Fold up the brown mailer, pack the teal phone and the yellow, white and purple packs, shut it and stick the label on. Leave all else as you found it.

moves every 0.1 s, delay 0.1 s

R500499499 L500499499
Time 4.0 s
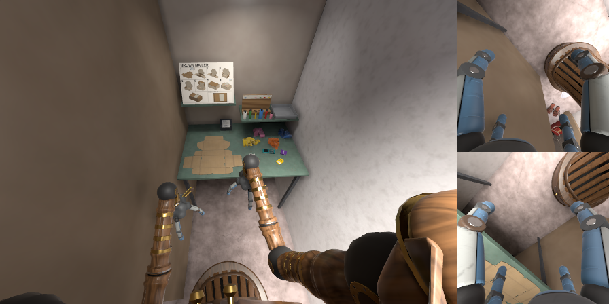C549 R528720363500600500401500486195t500390679i609500679m500609679r391500679e552681266 L436721324500600500599500514196t500610679i610500679m500390679r390500679e437682225 E492547

B502498501
B507492504
L501500500 B515484508
B523476512
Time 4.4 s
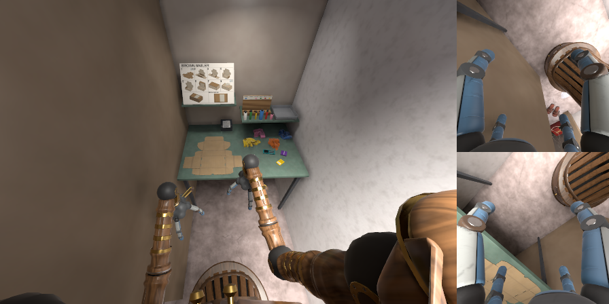C549 R528720364500600500401500486195t500390679i609500679m500609679r391500679e552681267 L437721325500600500599500514196t500610679i610500679m500390679r390500679e438682226 E492547

B529470516
B534464519
B539459521
B542456523
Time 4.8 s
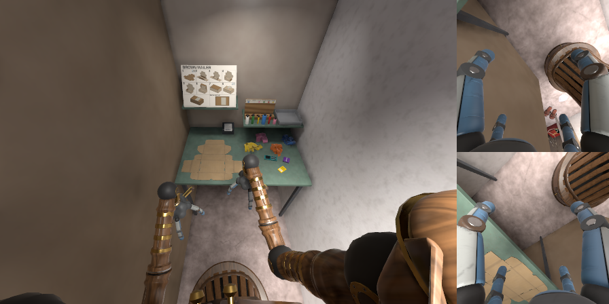C549 R528720363500600500401500486195t500390679i609500679m500609679r391500679e550681264 L436721325500600500599500514196t500610679i610500679m500390679r390500679e436682224 E492547

B544454525
B545453525
B545454524
B544456524
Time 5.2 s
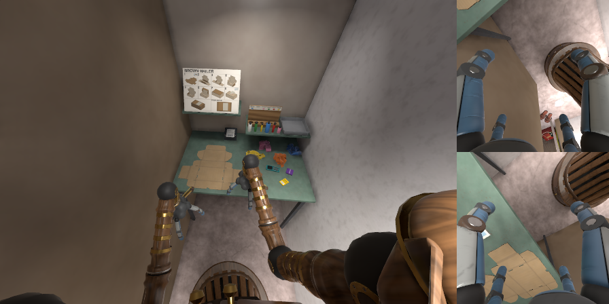C549 R527720363500600500401500486195t500390679i609500679m500609679r391500679e550681263 L436721325500600500599500514196t500610679i610500679m500390679r390500679e435682223 E492547

B541458522
B536462520
B530468517
B524475514
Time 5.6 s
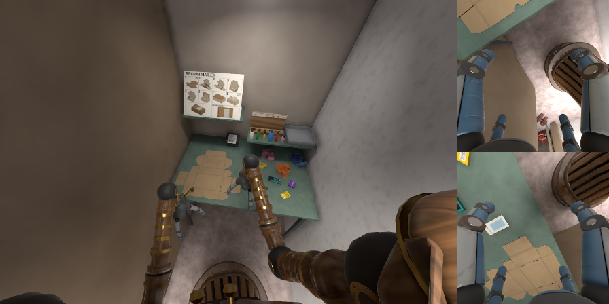C549 R527720362500600500401500486195t500390679i609500679m500609679r391500679e550681263 L436721324500600500599500514196t500610679i610500679m500390679r390500679e435682222 E492547

B517481510
B510489506
hold
hold
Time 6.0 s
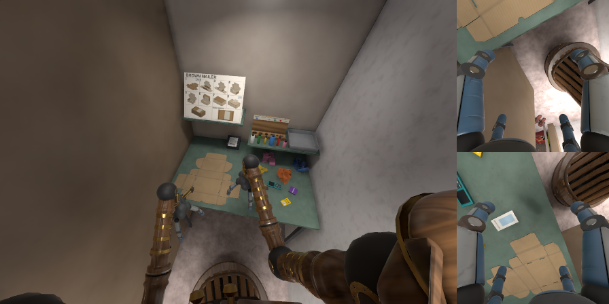C549 R527720362500600500401500486195t500390679i609500679m500609679r391500679e551681265 L435721323500600500599500514196t500610679i610500679m500390679r390500679e436682223 E492547

R494500502501508502500t500501500i499500500m500499500r501500500 L499500506500508500500t500499500i499500500m500501500r501500500 B500500500
R491501507502515504500t500507500i494500500m500494500r506500500 L501501516500516501500t500493500i493500500m500507500r507500500
R491503510503517505500t500512500i488500500m500488500r512500500 L502502521501518501500t500488500i488500500m500512500r512500500
R491503510503517505500t500511500i489500500m500489500r511500500 L502502520501518501500t500489500i489500500m500511500r511500500
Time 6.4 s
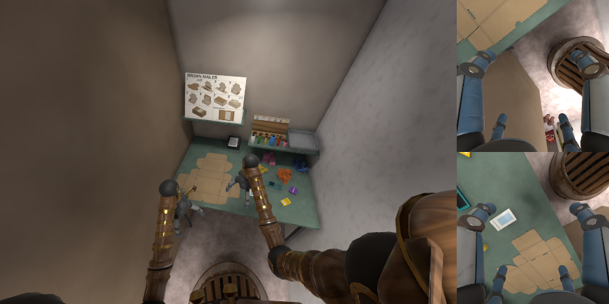C549 R525720365496600502400496501190t500395679i605500679m500605679r395500679e552681267 L437722329499600500600501498190t500605679i605500679m500395679r395500679e438683229 E492547

R491502507503517505500t500508500i489500500m500489500r511500500 L501502517501518501500t500492500i489500500m500511500r511500500
R490500506504518504500t500505500i489500500m500489500r511500500 L501501516501518501500t500495500i489500500m500511500r511500500
R490500506504518504500t500505500i489500500m500489500r511500500 L500501516501518501500t500495500i489500500m500511500r511500500
R490501507503517505500t500506500i489500500m500489500r511500500 L500501517501518501500t500494500i489500500m500511500r511500500
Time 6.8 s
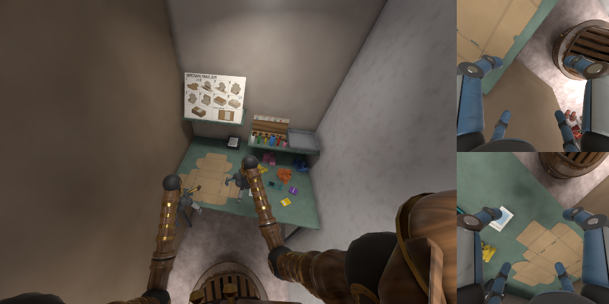C549 R520721369491599509405489528163t500407679i590500679m500590679r410500679e551681266 L437723337498600501595502470164t500593679i590500679m500410679r410500679e438682235 E492547

R490502508503517505500t500507500i489500500m500489500r511500500 L501502518501517501500t500493500i489500500m500511500r511500500
R490502508503517505500t500508500i489500500m500489500r511500500 L502501519501517501500t500492500i489500500m500511500r511500500
R490502508503517505500t500508500i489500500m500489500r511500500 L501501517501518501500t500491500i489500500m500511500r511500500
R490501507504517505500t500509500i489500500m500489500r511500500 L501501517501518501500t500491500i488500500m500512500r512500500
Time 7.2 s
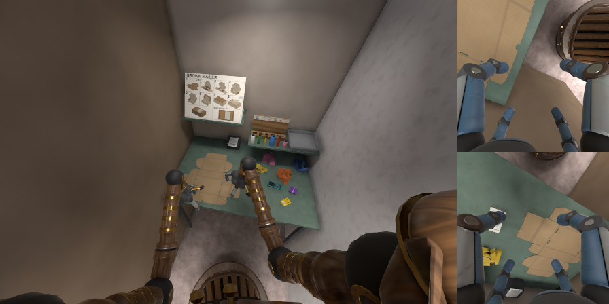C549 R516723373487598515416481552140t500416679i576500679m500576679r424500679e551681265 L437724346497600502584504445141t500584679i576500679m500424679r424500679e439682243 E492547

R490501507504517505500t500509500i488500500m500488500r512500500 L501501517501518501500t500491500i488500500m500512500r512500500
R490501507503517505500t500509500i489500500m500489500r511500500 L501501517501518501500t500491500i488500500m500512500r512500500
R489501507503517505500t500509500i495500500m500495500r505500500 L500502517501517501500t500491500i488500500m500512500r512500500
R489501507504517504500t500511500i496500500m500496500r504500500 L500501518501517501500t500489500i488500500m500512500r512500500
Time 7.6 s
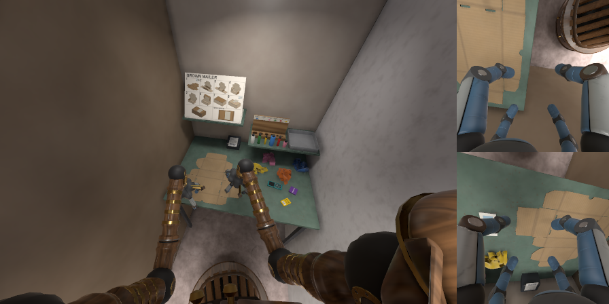C549 R511723377486596523435473571115t500428679i563500679m500563679r437500679e551681264 L437725354497600504565505424115t500572679i562500679m500438679r438500679e439681249 E492547

R490502507504517504500t500511500 L500501518501518501500t500488500i487500500m500513500r513500500
R490502507503517505500t500506499i487500498m500487498r513500498 L501501517501518501500t500488500i487500500m500513500r513500500
R489502507503517505500i499500500m500499500r501500500 L501501517501518501500t500487500i487500500m500513500r513500500
R490501507503516504500t500502500i502500500m500502500r498500500 L501501518501518501500t500487500i487500500m500513500r513500500
